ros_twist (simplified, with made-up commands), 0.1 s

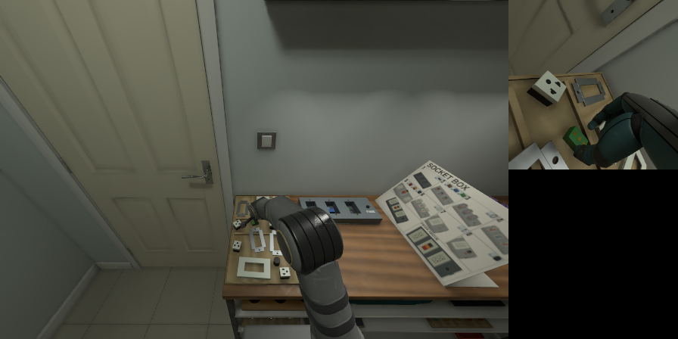R 544 154 44, 5 -14 -99, 94 34 0, 15, tips 13 20 105, 13 59 105, 5 36 62. Base. Camera 28 159 676, 82 0 -57, 0 -100 0

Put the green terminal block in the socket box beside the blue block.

twist: {linear: {x: 0.000, y: 0.006, z: -0.048}, angular: {x: 0.00, y: 0.00, z: 0.00}}
gripper: {position: 0.015}
thumb: {thumb_x: 0.000, thumb_y: 0.000, thumb_z: 0.000}
index: {index_x: 0.000, index_y: 0.000, index_z: 0.000}
middle: {middle_x: 0.000, middle_y: 0.000, middle_z: 0.000}
cmd_vel: {linear: {x: 0.000, y: 0.000}, angular: {z: 0.00}}
